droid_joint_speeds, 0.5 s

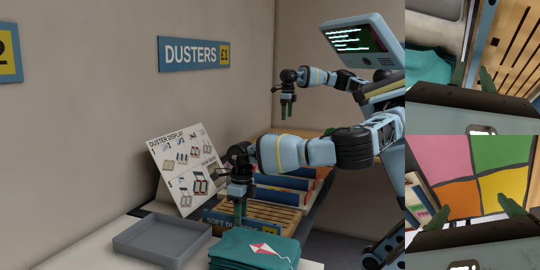R joints 135 47 -100 89 -76 94 -139, 546 -291 252, 0 1 -100, 0 -100 -1, 110. L joints 94 79 -78 85 86 -81 6, 455 572 62, 0 1 -100, 0 -100 -1, 34. Torso joints 418. Base. Camera 79 1514 551, 46 -86 -21, -88 -47 -1

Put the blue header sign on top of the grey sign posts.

[0.00, 0.00, 0.00, 0.00, 0.00, 0.00, 0.00, 0.00, -0.02, -0.01, -0.01, -0.01, 0.00, 0.03, 0.00, 0.69, 0.000, 0.000, 0.000, 0.000]
